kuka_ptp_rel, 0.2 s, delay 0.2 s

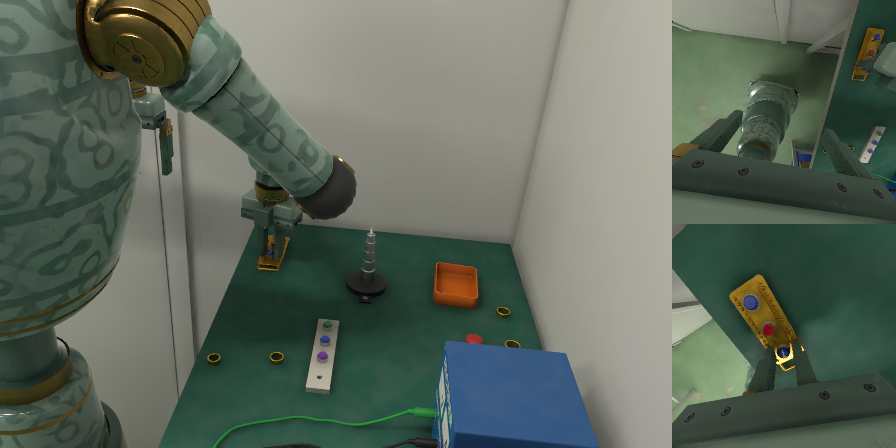R joints 28 37 -49 88 74 -96 75, 404 -263 25, 0 2 -100, -18 -98 -2, 23. L joints 64 2 -82 109 114 -132 150, 280 -55 238, 0 0 -100, 0 -100 0, 110. Torso joints 495. Base. Camera -613 -570 673, 86 15 -48, 20 -98 6

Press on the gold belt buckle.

R: PTP_REL {A1 -0.08, A2 -0.01, A3 -0.02, A4 -0.04, A5 -0.10, A6 0.13, A7 -0.06}
